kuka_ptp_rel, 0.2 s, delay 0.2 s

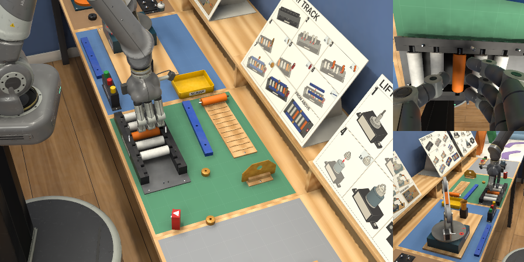R joints -23 15 -15 137 -4 31 70, 426 49 83, 5 -3 -100, 30 -95 4, 26, tips 0 -27 176, 30 22 178, 0 22 178, -30 23 178. Torso joints 732. Base. Camera 489 -1245 1238, 5 73 -68, 100 -6 1

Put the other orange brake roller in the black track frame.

PTP_REL {A1 -0.18, A2 -0.52, A3 1.56, A4 0.49, A5 4.37, A6 -8.25, A7 1.54}
GRIP(26.8)
